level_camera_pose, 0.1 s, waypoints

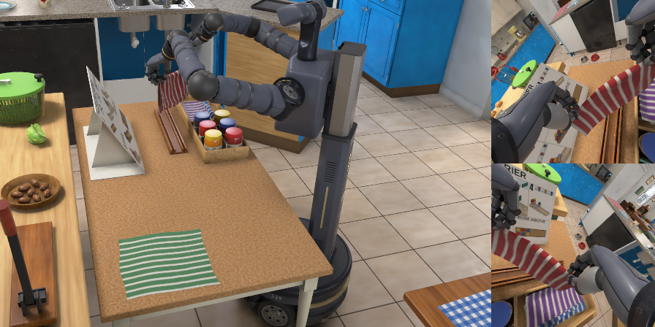R -198 777 2013, -4 100 -6, -93 -1 36, 0, tips 15 43 122, 21 55 125, 4 54 124, -12 51 122, -27 52 109. L -276 778 1850, 3 100 6, 86 1 -52, 0, tips 16 -46 121, 21 -58 125, 4 -57 124, -12 -54 121, -27 -57 109. Base. Camera 1035, 3 52 85, 100 -5 0
R450694753496600494407499536000t500500500i500500500m500500500r500500500l500500500 L431694713503600506586501448000t500500500i500500500m500500500r500500500l500500500 B500500500

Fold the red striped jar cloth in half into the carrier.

R451694753496600494407499537000t502509496i499492497m500499500l500501500 L431694713504600506585500448000t501493497i499508497r500499500
